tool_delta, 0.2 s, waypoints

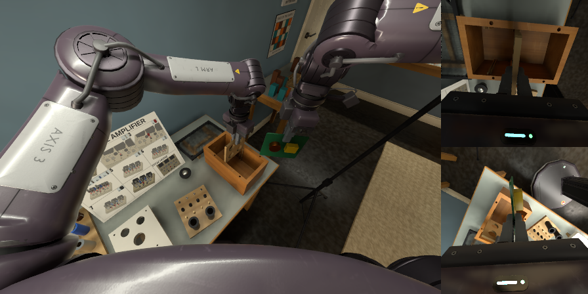R 201 335 298, 0 100 -1, -13 -1 -99, 2. L 63 461 393, 0 100 0, 70 0 -71, 8. Base. Head 0 52. Camera 1504, 0 79 61, 100 0 0

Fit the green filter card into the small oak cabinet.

R500500499500500500498 L499500514500500500492 E499500
